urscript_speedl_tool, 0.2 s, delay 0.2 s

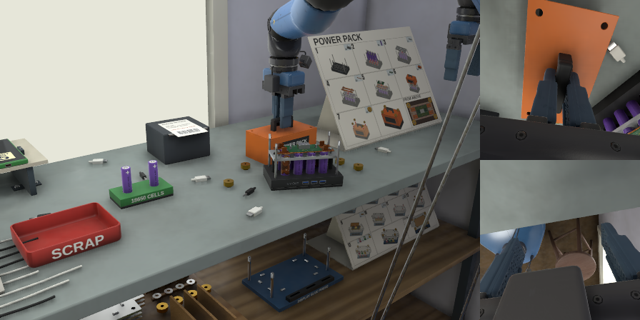R 541 229 1190, 0 100 0, 80 0 60, 94. L 100 332 1123, 0 100 -1, 61 0 -79, 13. Base. Camera 417, 0 36 93, 100 0 0

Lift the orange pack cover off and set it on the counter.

speedl(in_tool([0.000, 0.000, 0.000, 0.00, 0.00, 0.00]), a=5) # right
rq_move(0) # right
speedl(in_tool([0.001, -0.002, 0.003, 0.00, 0.00, 0.00]), a=5) # left
rq_move(110) # left
set_base([0.000, 0.000, 0.00])
